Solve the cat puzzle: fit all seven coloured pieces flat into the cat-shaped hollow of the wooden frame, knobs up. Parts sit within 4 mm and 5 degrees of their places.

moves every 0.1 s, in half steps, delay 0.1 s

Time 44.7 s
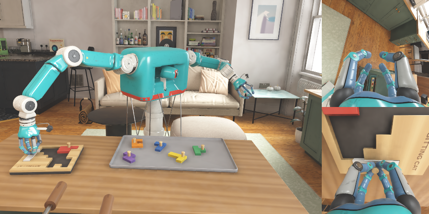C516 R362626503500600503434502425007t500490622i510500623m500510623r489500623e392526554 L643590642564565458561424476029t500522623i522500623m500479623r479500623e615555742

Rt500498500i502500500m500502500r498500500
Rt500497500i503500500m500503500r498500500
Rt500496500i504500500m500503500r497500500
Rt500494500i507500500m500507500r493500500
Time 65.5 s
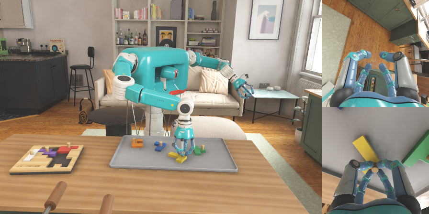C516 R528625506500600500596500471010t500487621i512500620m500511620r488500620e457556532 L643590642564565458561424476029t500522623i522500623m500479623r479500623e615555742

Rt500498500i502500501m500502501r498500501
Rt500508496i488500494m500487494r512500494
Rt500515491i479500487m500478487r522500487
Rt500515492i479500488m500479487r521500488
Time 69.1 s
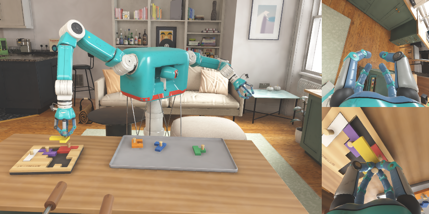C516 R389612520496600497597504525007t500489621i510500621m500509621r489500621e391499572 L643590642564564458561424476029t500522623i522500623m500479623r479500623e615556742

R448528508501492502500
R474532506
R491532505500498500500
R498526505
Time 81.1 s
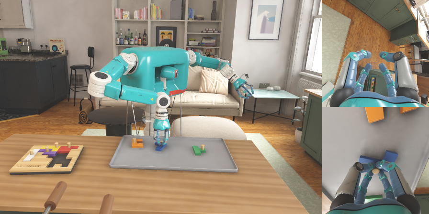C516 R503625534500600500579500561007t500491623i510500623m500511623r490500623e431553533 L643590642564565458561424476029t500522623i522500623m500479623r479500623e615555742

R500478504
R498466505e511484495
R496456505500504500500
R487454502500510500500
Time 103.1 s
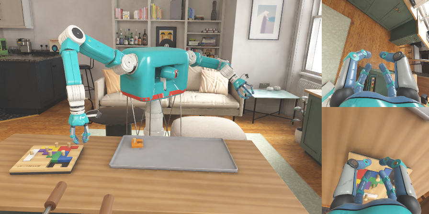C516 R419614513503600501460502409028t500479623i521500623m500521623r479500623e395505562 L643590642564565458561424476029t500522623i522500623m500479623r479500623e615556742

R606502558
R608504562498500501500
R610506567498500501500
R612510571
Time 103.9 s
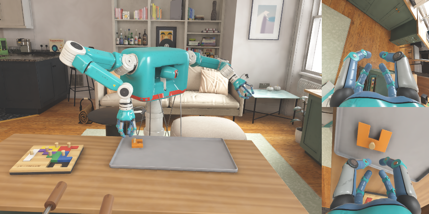C516 R465617540501600500460500408029t500479623i521500623m500521623r479500623e400526548 L643590642564565458561424476029t500522623i522500623m500479623r479500623e615556742

R532508528
R514504513
hold
hold
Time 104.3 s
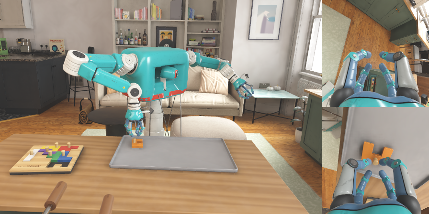C516 R470618543501600500460500408029t500479623i521500623m500521623r479500623e402532545 L643590642564564458561424476029t500522623i522500623m500479623r479500623e615556742

hold
hold
hold
R498504505
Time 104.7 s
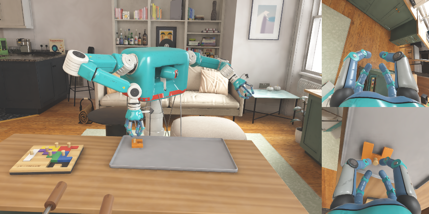C516 R470618543501600500460500408029t500479623i521500623m500521623r479500623e402531545 L643590642564565458561424476029t500522623i522500623m500479623r479500623e615556742

hold
hold
R497502504
hold
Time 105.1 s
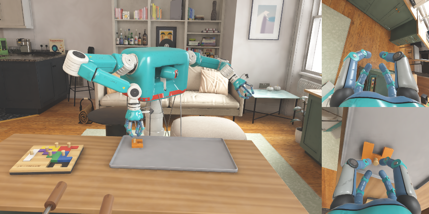C516 R470618543501600500460500408029t500479623i521500623m500521623r479500623e402532545 L643590642564565458561424476029t500522623i522500623m500479623r479500623e615556742

hold
R499506503
R499512503
R497520504
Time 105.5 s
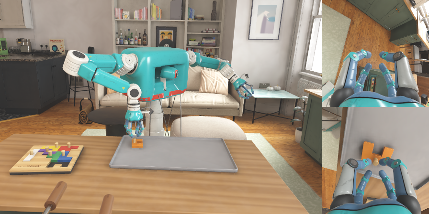C516 R470619543501600500460500408029t500479623i521500623m500521623r479500623e402532545 L643590642564565458561424476029t500522623i522500623m500479623r479500623e615556742

R497526504
R497528504
R497526504t500503500i497500500m500497500r503500500
R500518504t500504499i495500498m500494498r505500498
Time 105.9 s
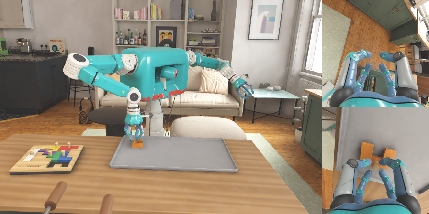C516 R469625543501600500460500408028t500479623i520500623m500521623r479500623e403536544 L643590642564565458561424476029t500522623i522500623m500479623r479500623e615556742

R500510504t500502500i498500500m500497500r502500500
R497506504t500505498i493500497m500493497r507500497
Rt500501501i500500501m500501501r500500501
R500502504t500504499i495500498m500495498r505500498
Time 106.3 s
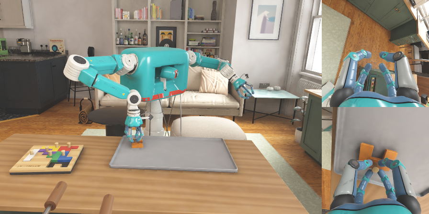C516 R469626543501600500460500408018t500484622i515500622m500515622r485500622e403537544 L643590642564565458561424476029t500522623i522500623m500479623r479500623e615556742

Rt500500501i501500502m500501502r499500502
Rt500504500i497500501m500497501r503500501
Rm500498501
Rt500504500i496500500m500495500r504500500
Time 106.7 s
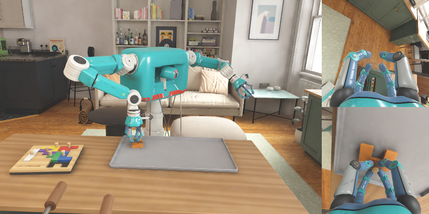C516 R469626543501600500460500408014t500486623i514500623m500514623r486500623e403537544 L643590642564565458561424476029t500522623i522500623m500479623r479500623e615556742

Rt500504500i495500500m500495500r505500500
Rt500504500i495500500m500495500r505500500
Rt500499500i499500500m500500499r505500500
Rt500505497i491500495m500491495r508500495
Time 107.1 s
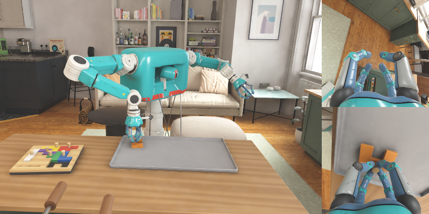C516 R469626543501600500460500408010t500488624i512500624m500512624r488500624e403537544 L643590642564565458561424476029t500522623i522500623m500479623r479500623e615556742

Rt500512493i482500489m500482489r517500489
Rt500513493i481500488m500481489r517500488
Ri483500489m500483490r516500490
Rt500511494
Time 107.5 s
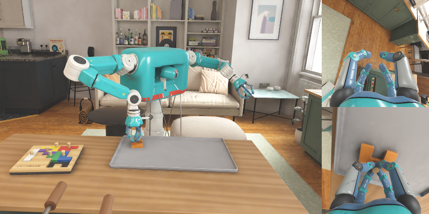C516 R469626543501600500460500408007t500489623i511500623m500510623r490500623e403537544 L643590642564565458561424476029t500522623i522500623m500479623r479500623e615556742

Ri483500490r515500491
hold
hold
R498496505
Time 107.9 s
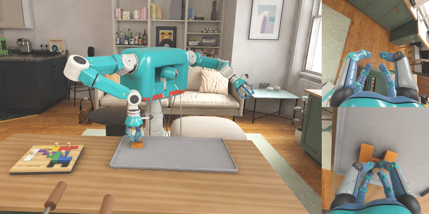C516 R469626543501600500460500408007t500489623i511500623m500510623r490500623e403537544 L643590642564565458561424476029t500522623i522500623m500479623r479500623e615556742

R498490505
R499478503
R499468503
R496458500500502500500
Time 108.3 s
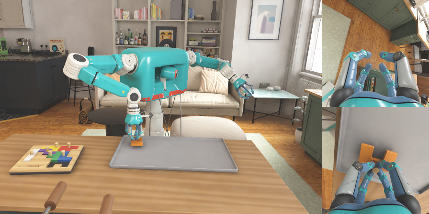C516 R469621543501600500460500409007t500489623i511500623m500510623r490500623e402533545 L643590642564565458561424476029t500522623i522500623m500479623r479500623e615556742

R487452493500506500500
R467456474498520501500
R443466455498536501500
R419480433498550501500
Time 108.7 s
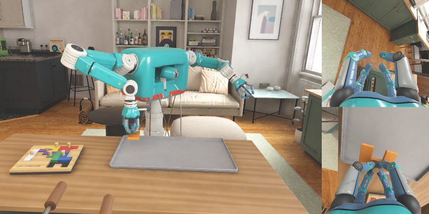C516 R463612537500600500447500415007t500489623i511500623m500510623r490500623e398521551 L643590642564565458561424476029t500522623i522500623m500479623r479500623e615556742

R403490419498560501500
R393496413498564501500
R391498414498566501500
R391500418498566501500
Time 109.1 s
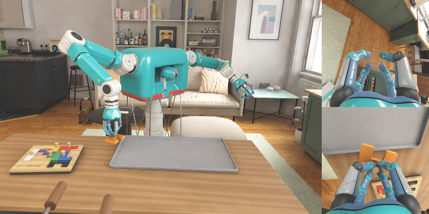C516 R441611517500600500414500449007t500489623i511500623m500510623r490500623e395510559 L643590642564565458561424476029t500522623i522500623m500479623r479500623e615556742

R394500424497566499500
R394500428497568499500
R394500433498568501500
R398502440498564501500t500512493i482500489m501483490r516500490
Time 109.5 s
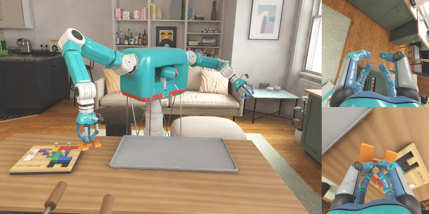C516 R418611500500600499400500498007t500489623i511500623m500510623r490500623e395510559 L643590642564565458561424476029t500522623i522500623m500479623r479500623e615556742

R405504445497562499500m501483490
R417510457497554499500m501483490
R437518469498540501500m501483490
R461526484498524501500
